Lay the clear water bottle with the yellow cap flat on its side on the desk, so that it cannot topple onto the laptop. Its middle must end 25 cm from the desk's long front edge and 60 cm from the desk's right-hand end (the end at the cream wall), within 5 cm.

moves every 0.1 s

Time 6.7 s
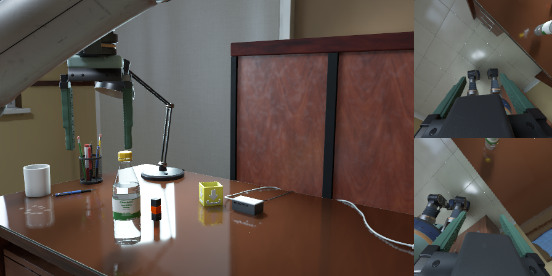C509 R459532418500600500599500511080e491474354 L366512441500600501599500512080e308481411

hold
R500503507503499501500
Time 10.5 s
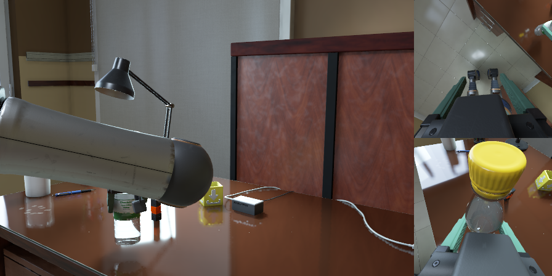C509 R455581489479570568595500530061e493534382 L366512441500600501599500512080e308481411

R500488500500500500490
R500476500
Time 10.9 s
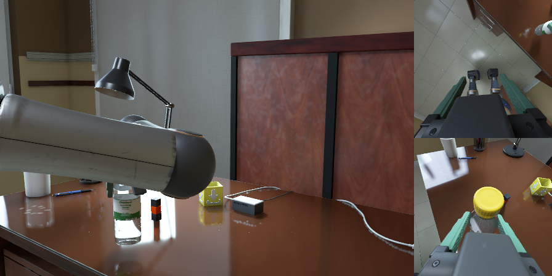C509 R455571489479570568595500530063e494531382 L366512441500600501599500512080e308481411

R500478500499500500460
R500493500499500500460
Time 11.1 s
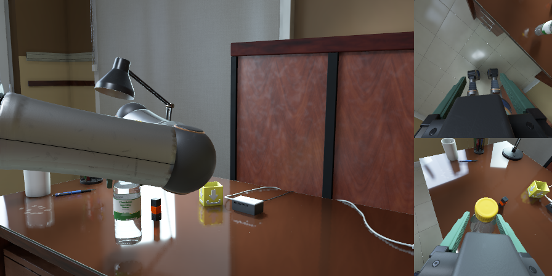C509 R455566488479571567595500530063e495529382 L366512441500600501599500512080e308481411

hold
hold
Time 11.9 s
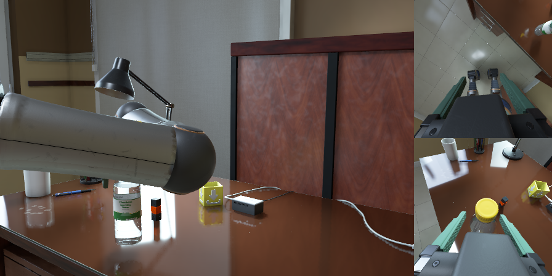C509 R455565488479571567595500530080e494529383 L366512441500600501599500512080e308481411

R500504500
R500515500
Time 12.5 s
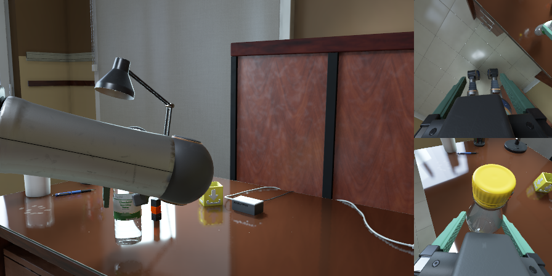C509 R455578489478571567595500530080e494533382 L366512441500600501599500512080e308481411

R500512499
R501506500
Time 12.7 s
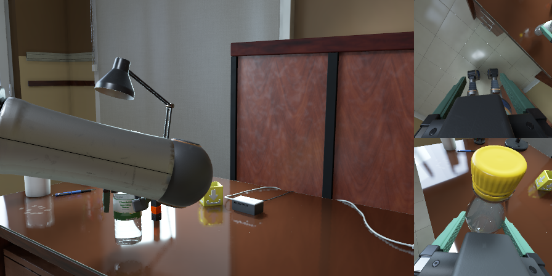C509 R455580488479571567595500530080e493534382 L366512441500600501599500512080e308481411

R500502500
hold
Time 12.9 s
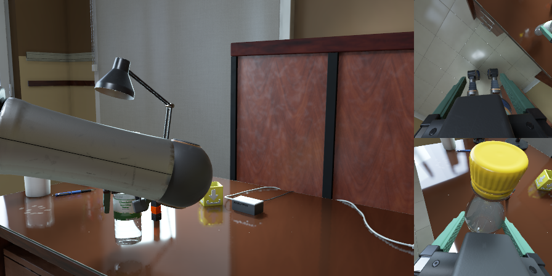C509 R455581489479571567595500530080e493534382 L366512441500600501599500512080e308481411

R500500500500500500460
R500500500500500500460
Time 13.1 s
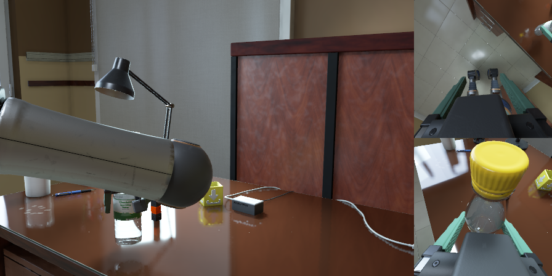C509 R455581489479571567595500530071e493534382 L366512441500600501599500512080e308481411

R500500500500500500460
R500500500500500500460
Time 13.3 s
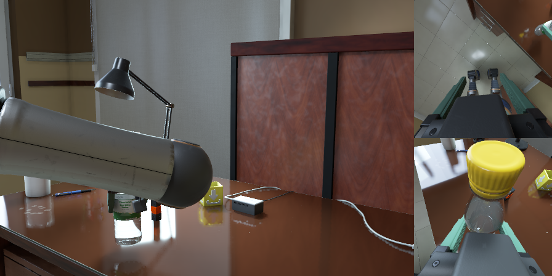C509 R455581489479571567595500530060e493534382 L366512441500600501599500512080e308481411

R500500500500500500490
R500500500500500500490
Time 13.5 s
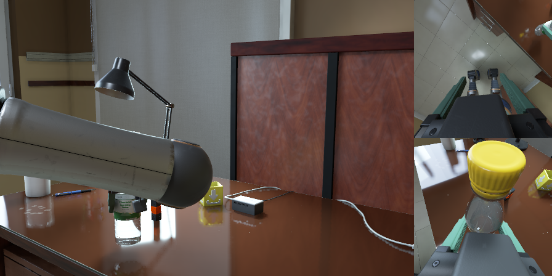C509 R455581489479571567595500530060e493534382 L366512441500600501599500512080e308481411

R500496500500500500490
R500486500500500500490
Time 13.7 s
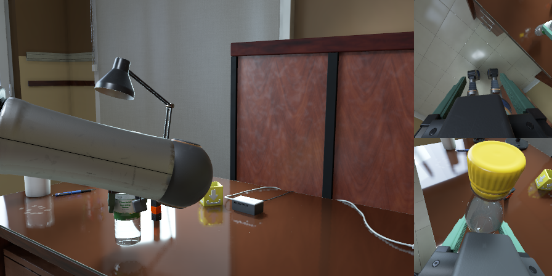C509 R455580488479571567595500530059e493534382 L366512441500600501599500512080e308481411

R500472500
R500461500
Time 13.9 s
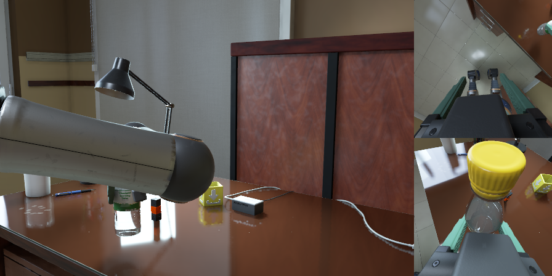C509 R455575488479571567595500530059e494532382 L366512441500600501599500512080e308481411

R500463500
R500478501
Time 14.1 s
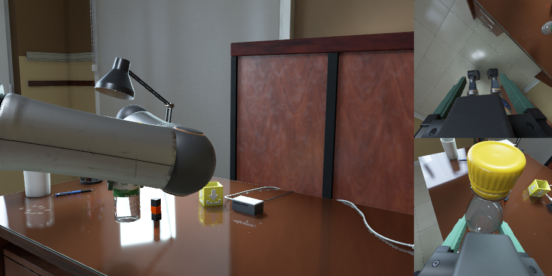C509 R455567488479571567595500530059e494530382 L366512441500600501599500512080e308481411

R500493500
hold
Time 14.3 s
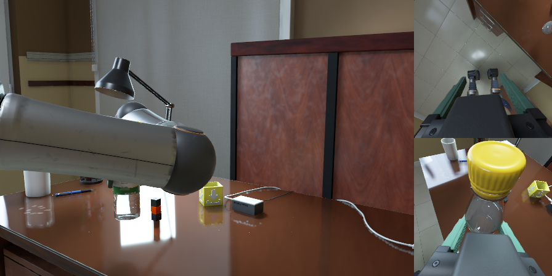C509 R455566488479571567595500530059e494530383 L366512441500600501599500512080e308481411

hold
R514498495503498491500
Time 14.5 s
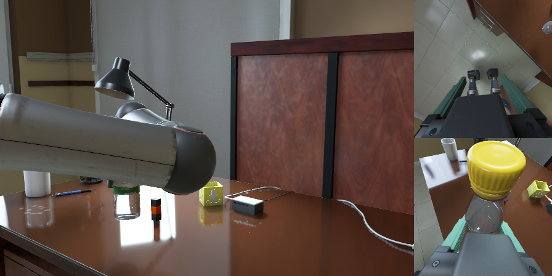C509 R456565488479571568595499530059e494530382 L366512441500600501599500512080e308481411

R530498490505497482500
R543498485504496475500
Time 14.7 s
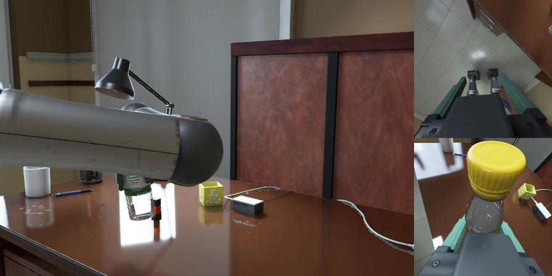C509 R464565486489571570593482532059e497526379 L366512441500600501599500512080e308481411

R551498481502496470500
R556498479499495467500
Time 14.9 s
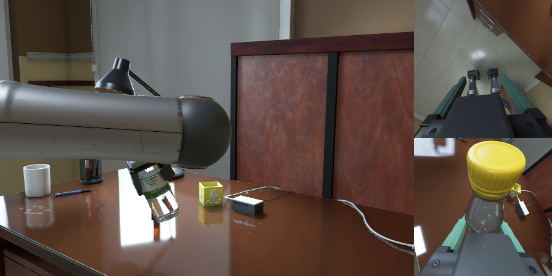C509 R476565481505571570584459535059e499519374 L366512441500600501599500512080e308481411

R556499479495495466500
R556500479491495467500
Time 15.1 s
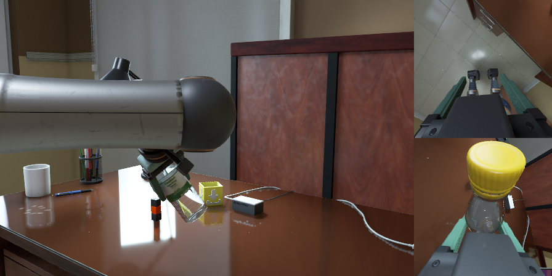C509 R488565477520571567570441541059e500514371 L366512441500600501599500512080e308481411

R557501478488495468500
R556502476485495470500
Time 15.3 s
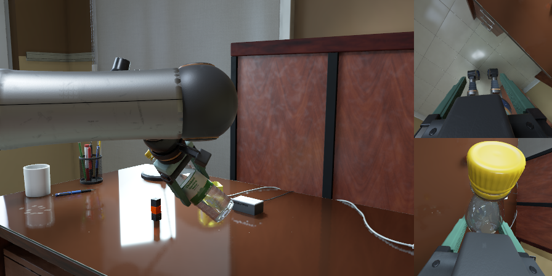C509 R501566471535571561552431550059e500510368 L366512441500600501599500512080e308481411

R556503476481495471500
R554504477478495474500
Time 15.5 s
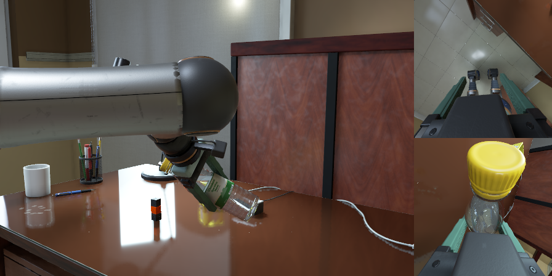C509 R510566468544571554540430559059e500509368 L366512441500600501599500512080e308481411

R555506476476495476500
R552508476474495480500
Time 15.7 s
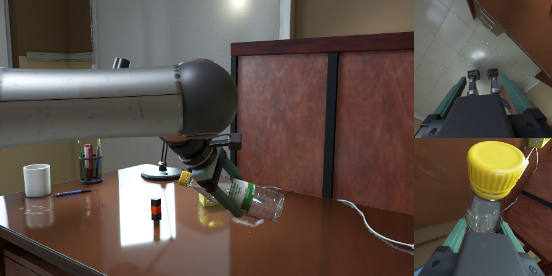C509 R522568462555571543525437573059e500509368 L366512441500600501599500512080e308481411

R552511475471495483500
R551514475470495486500
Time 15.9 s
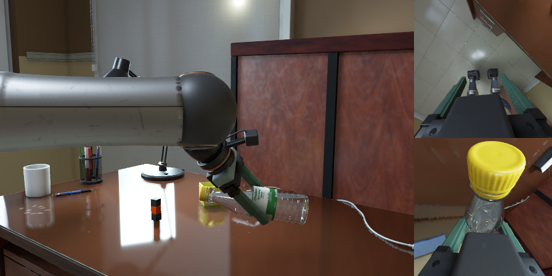C509 R537571455565572526512457589059e500513370 L366512441500600501599500512080e308481411

R548518477470495489500
R542526479472496493500
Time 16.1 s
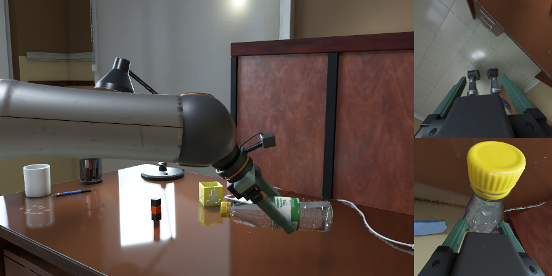C509 R547576450569571512507477597059e499519373 L366512441500600501599500512080e308481411

R535533482476496496500
R523535487483497498500
